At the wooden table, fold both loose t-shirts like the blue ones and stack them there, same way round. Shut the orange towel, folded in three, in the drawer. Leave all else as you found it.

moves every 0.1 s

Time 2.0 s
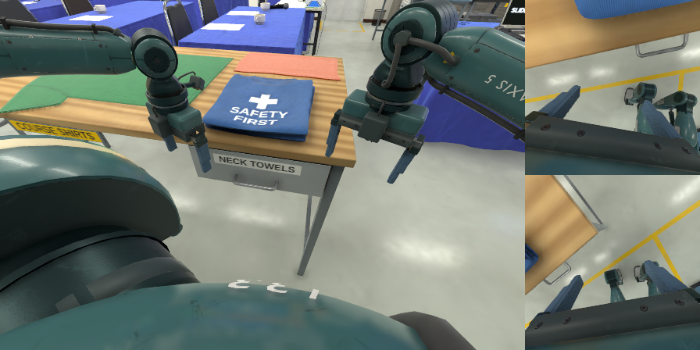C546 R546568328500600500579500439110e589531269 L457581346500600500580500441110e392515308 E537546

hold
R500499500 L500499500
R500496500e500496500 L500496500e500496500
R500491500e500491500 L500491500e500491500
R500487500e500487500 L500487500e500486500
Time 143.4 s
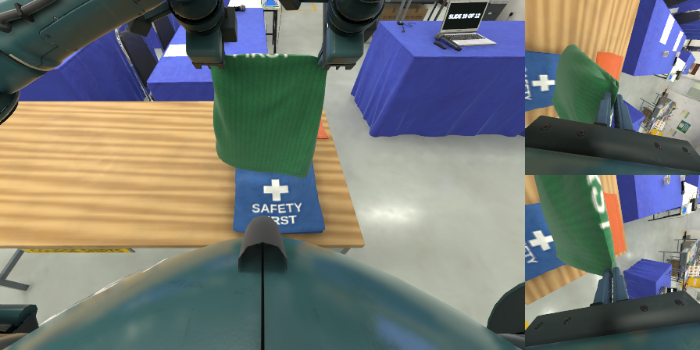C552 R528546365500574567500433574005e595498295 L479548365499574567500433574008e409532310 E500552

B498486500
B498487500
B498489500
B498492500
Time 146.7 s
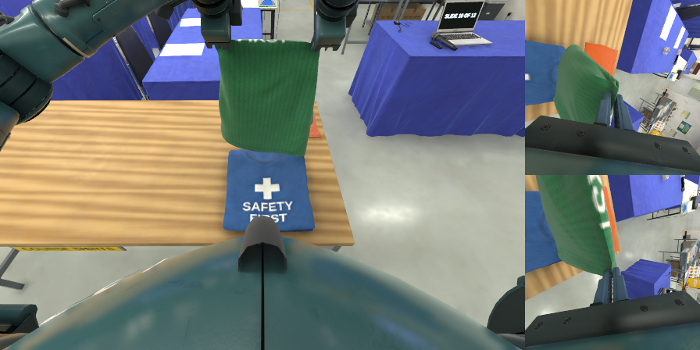C552 R529548390500575567500433575005e586504304 L479550390499575567500433575008e419531314 E500552

R500505523501500500500 L500505522
R500506522502500500500 L500506522502500500500
R500506521 L500506522
R500507521502500500500 L500507522
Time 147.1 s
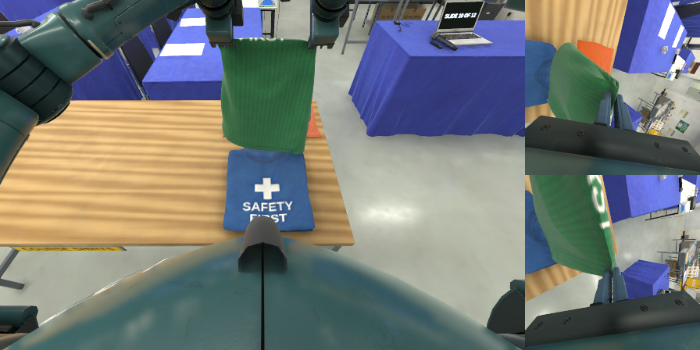C552 R529551401500573568500432573005e581508308 L479553401500574568500432574008e424533315 E500552

R500509522 L500508522502500500500
R500509522502499500500e486508508 L500509522
R499508520 L499509520
R500505512 L500505511501500499500
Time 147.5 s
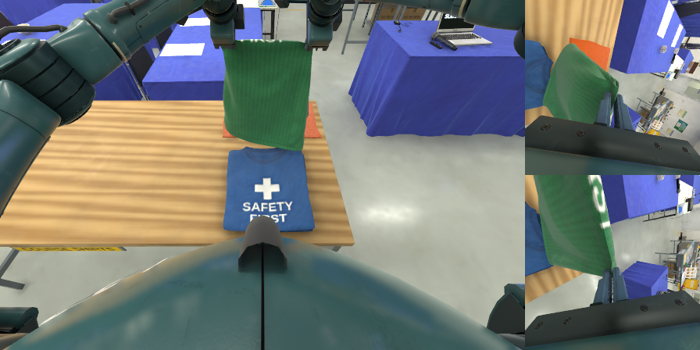C552 R528556410499572569500431572005e575513311 L478558410500573569500431573008e430534316 E500552

L500501503
R500499499501500499500
hold
hold
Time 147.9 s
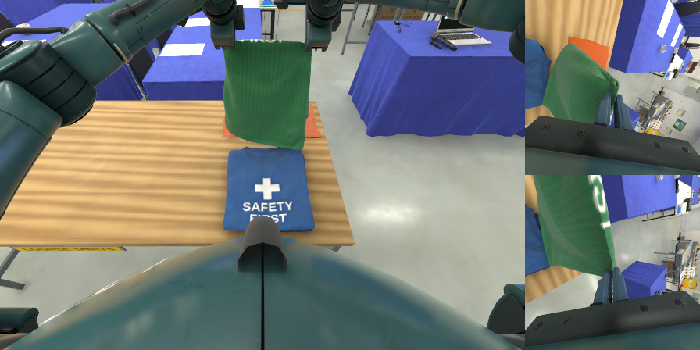C552 R528556410500572570499430572005e574513312 L478557410500572569499431572008e430534316 E500552

hold
hold
hold
hold
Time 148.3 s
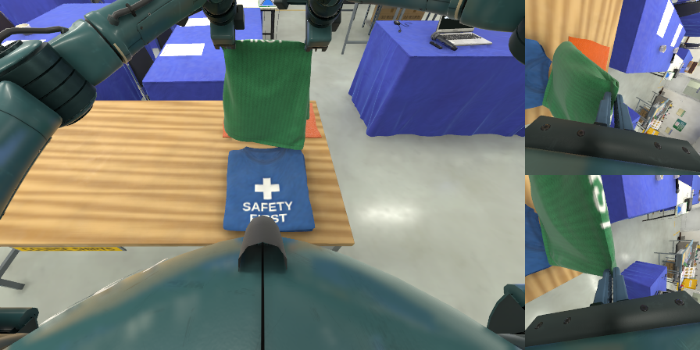C552 R528556410500572570499430572005e574513312 L478557410500572569499431572008e430534316 E500552

hold
hold
hold
hold
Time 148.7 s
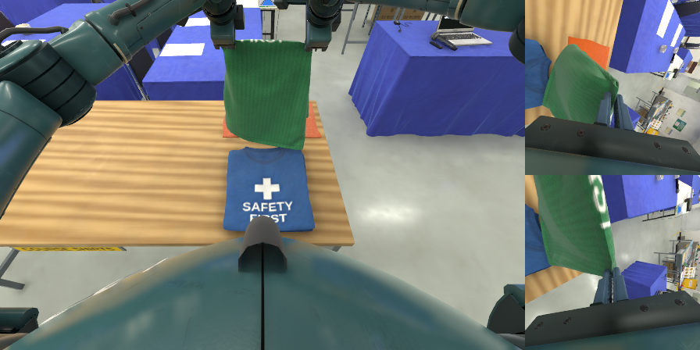C552 R528556410500572570499430572005e574513312 L478557410500572569499431572008e430534316 E500552

hold
hold
hold
hold
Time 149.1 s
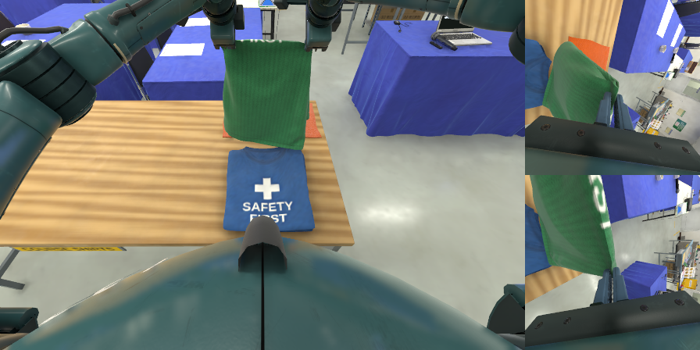C552 R528556410500572570499430572005e574513312 L478557410500572569499431572008e430534316 E500552

hold
hold
hold
hold
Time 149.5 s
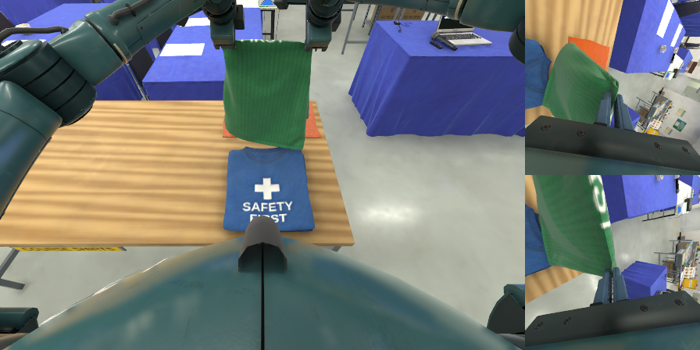C552 R528556410500572570499430572005e574513312 L478557410500572569499431572008e430534316 E500552

hold
hold
hold
hold
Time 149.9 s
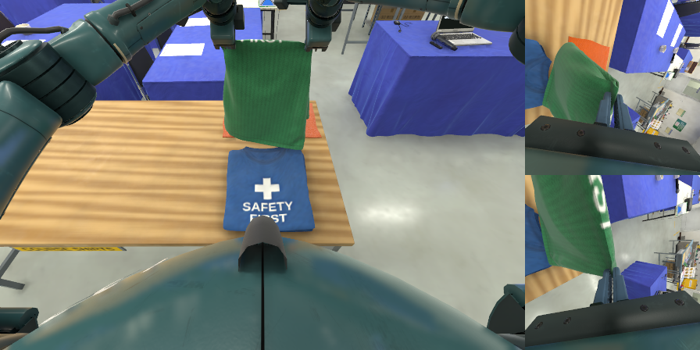C552 R528556410500572570499430572005e574513312 L478557410500572569499431572008e430534316 E500552

hold
hold
R501506494500500500500 L501505494
R502512487 L502511488501499501500
R503514485 L501513485e488506498
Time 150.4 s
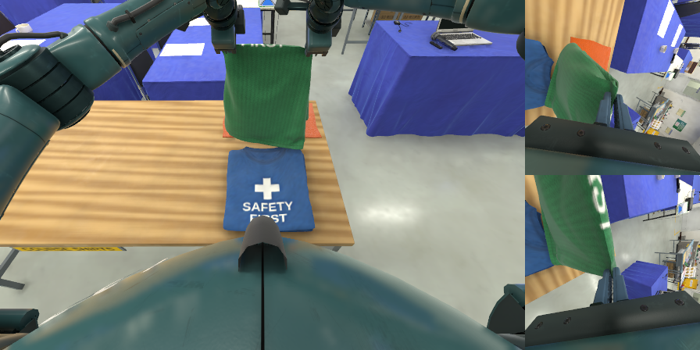C552 R529558407500572570500430572005e577513311 L479560407499572570500430572008e428536316 E500552

R502513485 L501513485e487506497
R501513484 L501513484e488508497
R500514484 L500513484e490508498
R500513484 L500512484e489506497
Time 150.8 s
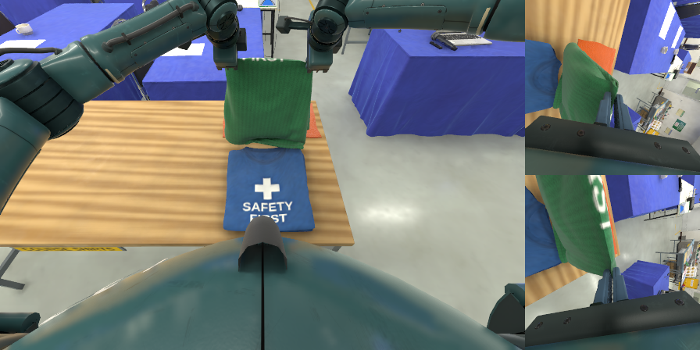C552 R529564401500572570499430572005e582513309 L479565400499572570500430572008e423539314 E500552

R500512483 L500513484
R500512483 L500514484
R501513484 L500514484
R501514485500500500500 L499513485
